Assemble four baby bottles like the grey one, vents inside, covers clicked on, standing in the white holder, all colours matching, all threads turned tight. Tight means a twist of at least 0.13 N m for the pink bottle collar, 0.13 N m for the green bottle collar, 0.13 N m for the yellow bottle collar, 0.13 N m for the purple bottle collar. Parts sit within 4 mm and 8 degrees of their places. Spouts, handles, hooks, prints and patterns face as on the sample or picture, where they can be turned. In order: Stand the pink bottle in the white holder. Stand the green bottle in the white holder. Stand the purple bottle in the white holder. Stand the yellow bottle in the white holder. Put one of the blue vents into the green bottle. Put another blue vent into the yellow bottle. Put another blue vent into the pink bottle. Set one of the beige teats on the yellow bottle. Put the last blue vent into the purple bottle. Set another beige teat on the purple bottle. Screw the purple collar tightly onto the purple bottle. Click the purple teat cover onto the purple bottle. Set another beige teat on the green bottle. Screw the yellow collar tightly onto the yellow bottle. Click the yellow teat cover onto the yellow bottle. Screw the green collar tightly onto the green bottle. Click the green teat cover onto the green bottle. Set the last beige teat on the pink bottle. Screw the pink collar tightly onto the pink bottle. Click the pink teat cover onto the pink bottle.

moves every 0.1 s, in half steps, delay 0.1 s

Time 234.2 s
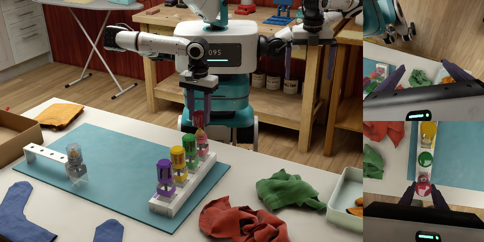C529 R507681577499600500414499551049e438610604 L604650591500600500599500488128e653600645

R498500499
R498504499500500500492
R500522500
R500542500
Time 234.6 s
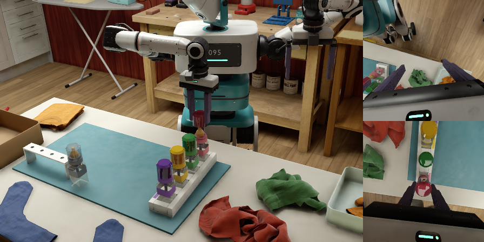C529 R507681577500600500414500551049e437610604 L604650591500600500599500488128e653601645

R500544500
R498534499
R500524500
R500516500
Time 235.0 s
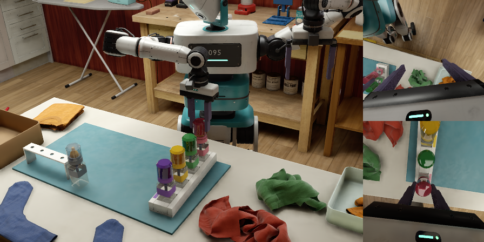C529 R507689577500600500414500551049e437614602 L604650591500600500599500488128e653601645

R500512500
R500512500
R500512500
R500516500
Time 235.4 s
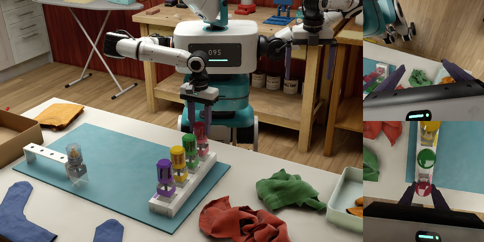C529 R507692577500600500414500551049e437615601 L604650591500600500599500488128e653601645

R500524500
R498534499
R497534500
R498532499
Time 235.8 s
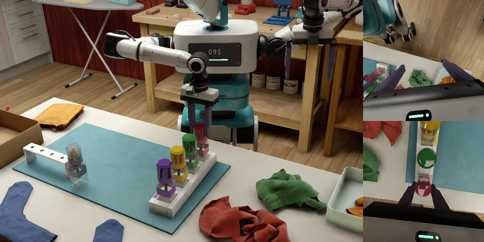C529 R508693577500600500414500551049e437616601 L604650592500600500599500488128e653600645

R498518499
R498504499
R498496499
R498490499
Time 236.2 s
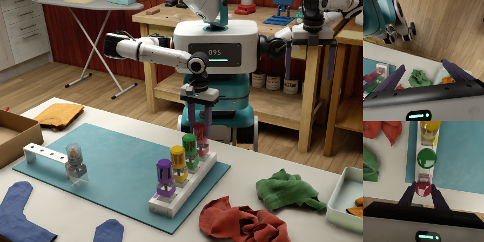C529 R507693577500600500414500551049e437616601 L604651591500600500599500488128e653601645

R500490500
hold
hold
hold
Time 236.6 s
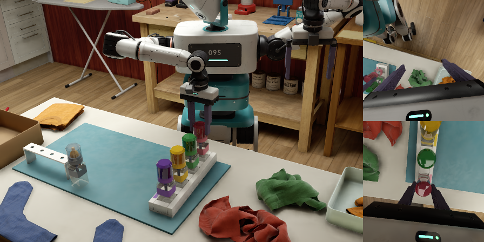C529 R507692577500600500414500551049e437615601 L604650591500600500599500488128e653601645

R500504500
R500510500500500500514
hold
R498504499
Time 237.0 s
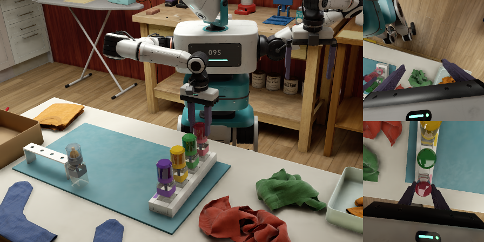C529 R507693577500600500414500551049e437616601 L604650591500600500599500488128e653601645

hold
R500500500
hold
R502496501
R500480500
